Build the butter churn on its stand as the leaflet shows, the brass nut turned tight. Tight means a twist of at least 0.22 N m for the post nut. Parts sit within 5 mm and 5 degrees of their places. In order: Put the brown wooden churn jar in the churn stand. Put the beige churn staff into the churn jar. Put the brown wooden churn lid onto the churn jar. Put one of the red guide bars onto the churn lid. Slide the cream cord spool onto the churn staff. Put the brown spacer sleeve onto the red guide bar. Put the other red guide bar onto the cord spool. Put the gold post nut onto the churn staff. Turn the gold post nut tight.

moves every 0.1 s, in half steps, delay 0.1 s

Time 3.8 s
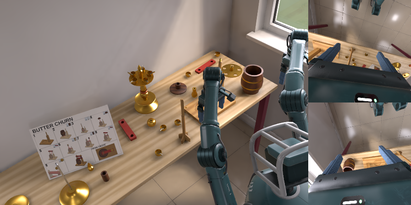C544 R632739518500600501422500437110e609709451 L536739468500600500422500437110e526720403

hold
E510501
E536503
E569506
E596508
E605509
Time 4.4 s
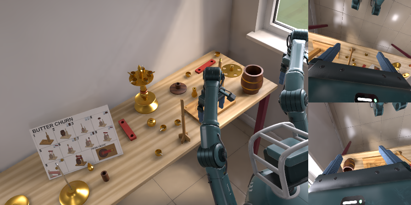C544 R632739518500600500422500437110e609709451 L536739468500600500422500437110e526720403

E592508
E561505
hold
hold
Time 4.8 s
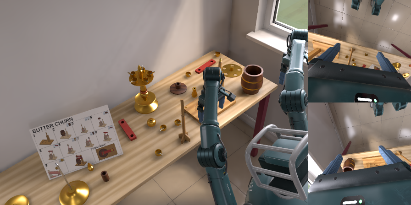C544 R632739518500600500422500437110e609709451 L536739468500600500422500437110e526720403

hold
hold
hold
hold
R515498492494506487460 L488520487497488497460
